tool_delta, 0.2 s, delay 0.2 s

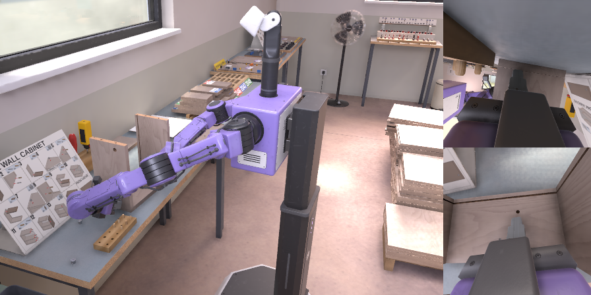R -325 827 1460, -65 73 23, 33 0 94, 0. L -385 827 1259, 36 50 78, -91 0 42, 0. Base. Camera 1663, 0 42 91, 100 -1 0

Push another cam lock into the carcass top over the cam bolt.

R493501508500497500500 L502502499501500500500 B500500500
